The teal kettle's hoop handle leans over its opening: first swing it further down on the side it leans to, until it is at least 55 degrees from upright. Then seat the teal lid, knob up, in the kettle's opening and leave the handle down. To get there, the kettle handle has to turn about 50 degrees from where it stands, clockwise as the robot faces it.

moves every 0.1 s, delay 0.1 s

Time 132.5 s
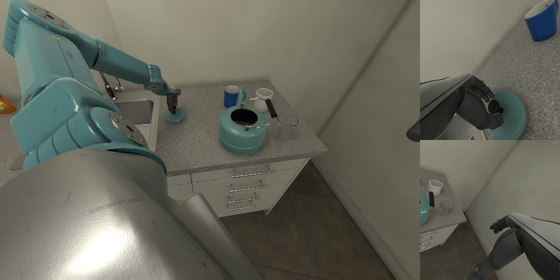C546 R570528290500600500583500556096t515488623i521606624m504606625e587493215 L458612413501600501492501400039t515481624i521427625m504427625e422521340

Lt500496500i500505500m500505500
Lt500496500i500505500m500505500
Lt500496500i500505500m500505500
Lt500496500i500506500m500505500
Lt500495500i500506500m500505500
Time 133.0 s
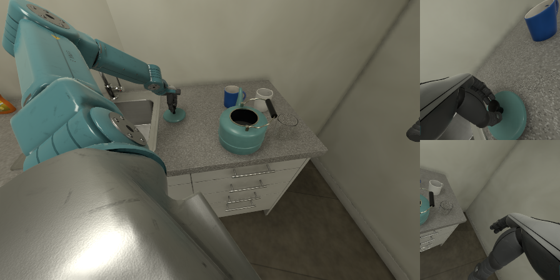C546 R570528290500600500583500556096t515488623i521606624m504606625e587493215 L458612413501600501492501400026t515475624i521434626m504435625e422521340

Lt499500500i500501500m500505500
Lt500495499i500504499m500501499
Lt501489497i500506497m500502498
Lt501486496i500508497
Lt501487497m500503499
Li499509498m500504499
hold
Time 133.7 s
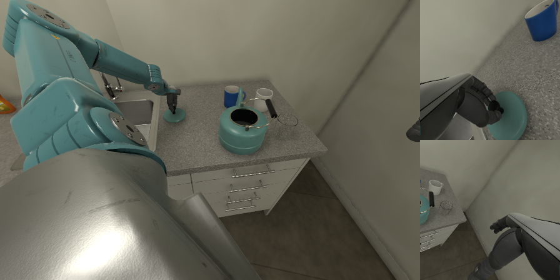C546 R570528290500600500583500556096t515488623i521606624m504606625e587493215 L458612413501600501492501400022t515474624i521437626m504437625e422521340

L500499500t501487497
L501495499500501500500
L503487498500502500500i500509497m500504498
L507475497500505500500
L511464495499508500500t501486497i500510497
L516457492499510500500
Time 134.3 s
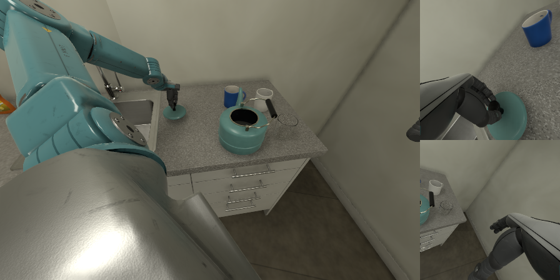C547 R570528290500600500583500556096t515488623i521606624m504606625e587493215 L460605412500600501486501401021t515474624i521437625m504437625e422518338

L522455489500510500500
L527457486500511500500
L531460484500511500500
L534465483499511500500
L538469481499511500500
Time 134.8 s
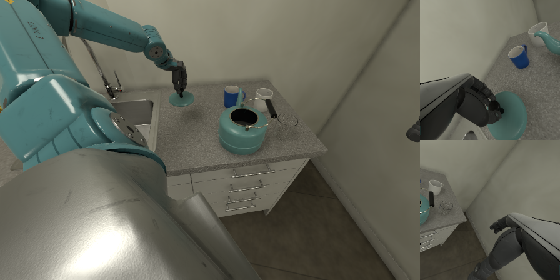C546 R570528290500600500583500556096t515488623i521606624m504606625e587493215 L476580404500600501465501406021t515473625i522437626m504437625e421505332

L541474480500511500500
L543478479500511500500
L545484478499511500500
L546488477499511500500e511504512
L547493477500511499500e515505515
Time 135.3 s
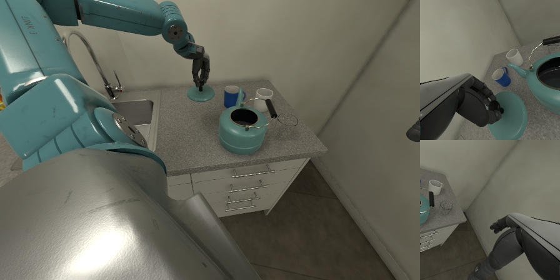C546 R570528290500600500583500556096t515488623i521606624m504606625e587493215 L499570393499600500447500415021t515473625i522437626m504437625e425505335

L547496477500511499500
L547501476500511500500
L547505477500511500500e526505518
L545509478500511499500e530496514
L541512480500510499500
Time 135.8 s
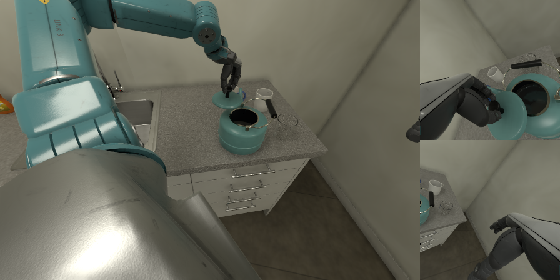C547 R570528290500600500583500556096t515488623i521606624m504606625e587493215 L524571380499600500431499428021t515473625i522437626m504437625e438507344

L534514483499508499500
L526515487499507499500
L516513492500505499500
L509510496500504499500
L504505498
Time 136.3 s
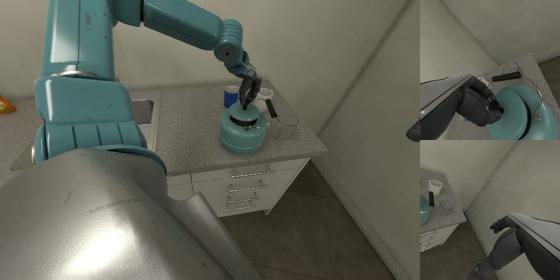C546 R570528290500600500583500556096t515488623i521606624m504606625e587493215 L536578374499600500423499436021t515473625i522437626m504437625e449505347

hold
L500500500t502486496m501503499
hold
hold
L500502501
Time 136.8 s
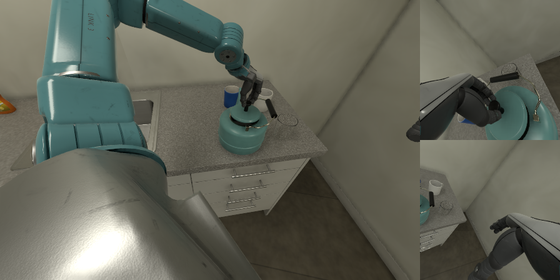C546 R570528290500600500583500556096t515488623i521606624m504606625e587493215 L536579374500600500423499436021t515473624i522437626m505437625e450505348

L500504501
L500505501501500499500
L500505500
L499505500
L500505500
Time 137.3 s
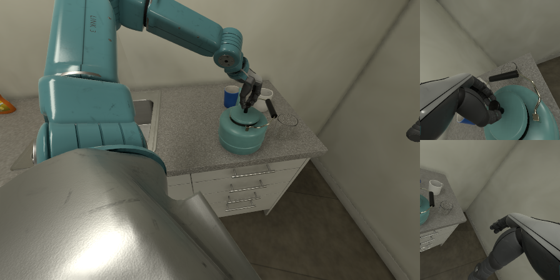C546 R570528290500600500583500556096t515488623i521606624m504606625e587493215 L536581374500600500423501437021t515473624i522437626m505437625e450506348

L500505500
L500505500
L500505500
L500505500
L500499500
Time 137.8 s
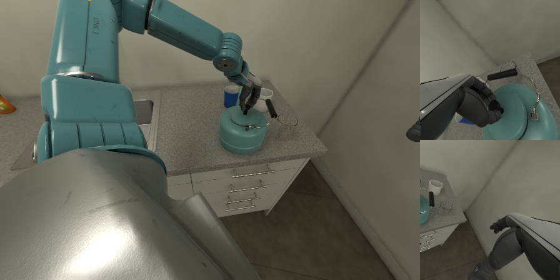C546 R570528290500600500583500556096t515488623i521606624m504606625e587493215 L536583374501600501423501437021t515474624i522437626m505437625e450507349

hold
L500500500
hold
hold
Lt503486497i498510497m500503500
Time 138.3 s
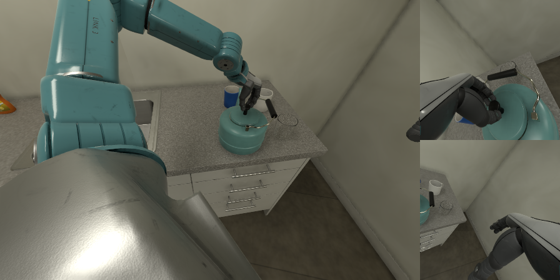C546 R570528290500600500583500556096t515488623i521606624m504606625e587493215 L536583374500600500423501436021t515473624i522437626m505437625e450507349

Lt502493499i499505499m500501500
L500501500t499500500i501500500m500500499
Lt500501500i501499500m500499500
Lt500501500i500498500m500498500
Lt500502500i500498500m500497500
Lt500503500i500497500m500497500
Lt500508499i500490499m500491500
Lt500512499i499486499m500486500
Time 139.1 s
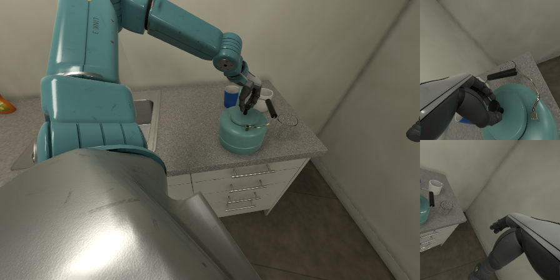C546 R570528290500600500583500556096t515488623i521606624m504606625e587493215 L536583374500600500423500436029t515477625i522433626m505433625e450507349

L500498500t500515500i499483500m500484501
L500493500i499487500m500487500
L499485499i500493500
L497476498t500502500
L494469495
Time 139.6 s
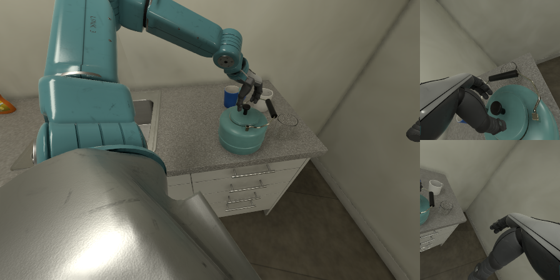C547 R570528290500600500583500556096t515488623i521606624m504606625e587493215 L536579374500600500423501436064t515493624i521414625m504414625e448505347

L489463491
L486464488
L485469487
L487478489
L491486492
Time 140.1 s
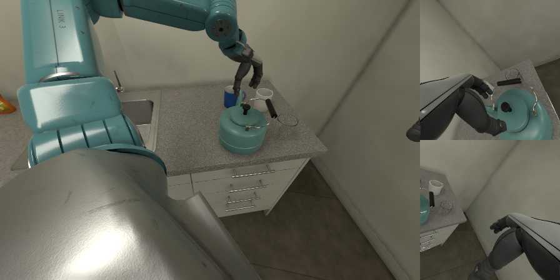C546 R570528290500600500583500556096t515488623i521606624m504606625e587493215 L529561368501600501423501436064t515493624i521414625m504414625e437504342

L495493496
L498497498
hold
hold
hold
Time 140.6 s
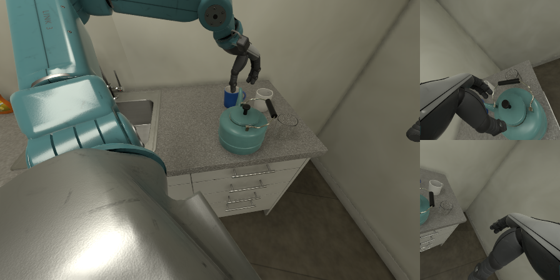C546 R570528290500600500583500556096t515488623i521606624m504606625e587493215 L527558367501600500423501436064t515493624i521414625m504414625e436504341

hold
hold
hold
hold
hold
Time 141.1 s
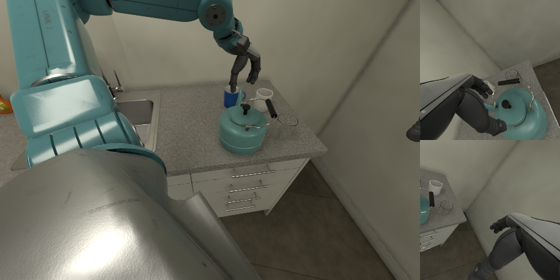C546 R570528290500600500583500556096t515488623i521606624m504606625e587493215 L527558367500600500423501436064t515493624i521414625m504414625e436503341

hold
hold
hold
hold
hold
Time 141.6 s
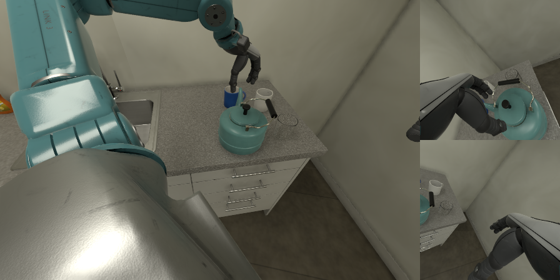C546 R570528290500600500583500556096t515488623i521606624m504606625e587493215 L527558367500600500423501436064t515493624i521414625m504414625e436503341

done
